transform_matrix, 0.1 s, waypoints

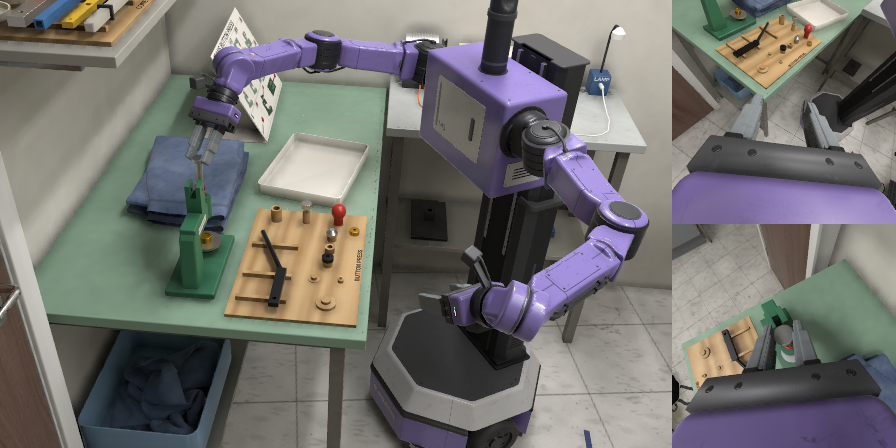R 746 -55 265, 56 46 -69, 65 -76 2, 27. L 461 480 205, 8 -85 -52, -100 -7 -5, 57. Base. Camera 1044 1252 1027, -35 -74 -58, -91 41 3
right matrix: 0.518 0.650 0.556 0.746 0.463 -0.760 0.457 -0.055 0.719 0.021 -0.695 0.265; gripper: 0.027
left matrix: -0.005 -0.997 0.082 0.461 -0.524 -0.067 -0.849 0.480 0.852 -0.047 -0.522 0.205; gripper: 0.057
base: 0.000 0.000 0.000

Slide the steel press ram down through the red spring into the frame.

right matrix: 0.523 0.653 0.547 0.746 0.460 -0.757 0.464 -0.051 0.717 0.009 -0.697 0.263; gripper: 0.001
left matrix: -0.005 -0.997 0.081 0.461 -0.524 -0.067 -0.849 0.481 0.852 -0.047 -0.522 0.204
